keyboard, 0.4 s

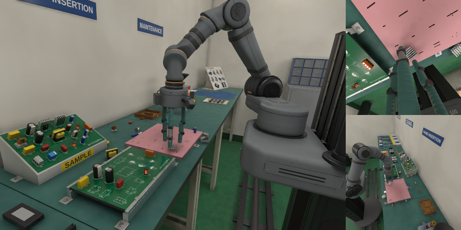R 11 301 683, 1 100 0, 17 0 99, 52. Base. Camera 353, 1 28 96, 100 -5 0

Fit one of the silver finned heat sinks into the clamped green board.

> d4 f18 s4
